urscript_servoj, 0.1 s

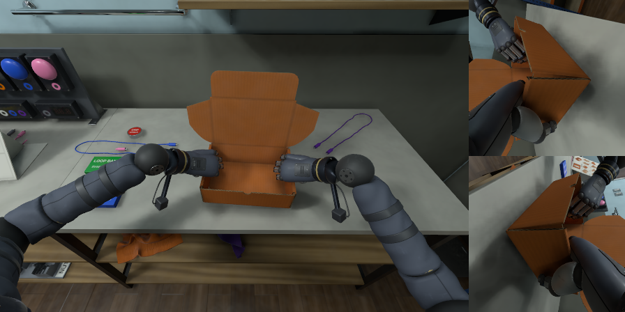R joints 31 27 -32 107 54 -65 -69, 565 -75 65, 64 6 -77, -10 100 0, 5, tips 15 38 124, 21 58 124, 3 58 126, -12 58 122, -28 57 109. L joints 34 52 -45 117 54 -49 -46, 540 165 66, 63 8 -77, -12 99 0, 5, tips 15 -33 124, 21 -53 125, 3 -54 125, -12 -54 122, -28 -54 109. Torso joints 630. Base. Head 10 45. Camera 130 14 563, 69 12 -71, 18 -98 0
servoj([0.5389, 0.4712, -0.5631, 1.8648, 0.9505, -1.1404, -1.1957]) # right
rq_move(240) # right
set_thumb([0.015, 0.038, 0.124]) # right
set_index([0.021, 0.058, 0.124]) # right
set_middle([0.003, 0.058, 0.126]) # right
set_ring([-0.012, 0.058, 0.122]) # right
set_little([-0.028, 0.057, 0.109]) # right
servoj([0.5940, 0.9053, -0.7792, 2.0414, 0.9441, -0.8487, -0.8021]) # left
rq_move(241) # left
set_thumb([0.015, -0.033, 0.124]) # left
set_index([0.021, -0.053, 0.125]) # left
set_middle([0.003, -0.054, 0.125]) # left
set_ring([-0.012, -0.054, 0.122]) # left
set_little([-0.028, -0.054, 0.109]) # left
set_torso([0.630])
set_base([0.000, 0.000, 0.0000])
set_head([0.1780, 0.7889])

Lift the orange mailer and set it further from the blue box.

servoj([0.5424, 0.4661, -0.5622, 1.8417, 0.9567, -1.1334, -1.2049]) # right
rq_move(255) # right
set_thumb([0.016, 0.047, 0.121]) # right
set_index([0.021, 0.057, 0.123]) # right
set_middle([0.004, 0.052, 0.123]) # right
set_ring([-0.012, 0.055, 0.121]) # right
set_little([-0.028, 0.056, 0.109]) # right
servoj([0.5998, 0.8965, -0.7827, 2.0170, 0.9544, -0.8439, -0.8149]) # left
rq_move(255) # left
set_thumb([0.016, -0.044, 0.121]) # left
set_index([0.021, -0.047, 0.123]) # left
set_middle([0.004, -0.049, 0.123]) # left
set_ring([-0.012, -0.050, 0.120]) # left
set_little([-0.027, -0.052, 0.109]) # left
set_base([0.019, 0.000, -0.0002])
